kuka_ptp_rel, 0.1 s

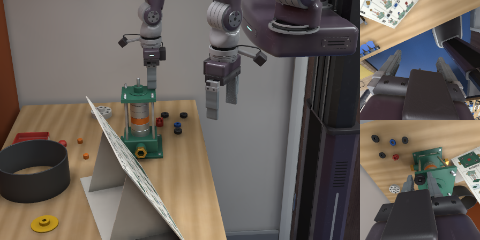R joints -15 42 37 85 0 16 -164, 427 -91 217, 1 0 -100, 1 100 0, 37. L joints 35 14 36 123 -2 7 -68, 266 335 318, 0 0 -100, -57 -82 0, 94. Torso joints 934. Base. Camera 458 1505 855, -7 -90 -44, -100 8 -1

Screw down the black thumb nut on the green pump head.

R: PTP_REL {A1 -0.06, A2 0.04, A3 -0.05, A4 -0.05, A5 -0.15, A6 0.11, A7 0.03}
R: GRIP(0.0)
L: PTP_REL {A1 0.04, A2 0.03, A3 -0.01, A4 -0.02, A5 0.05, A6 0.01, A7 -0.09}
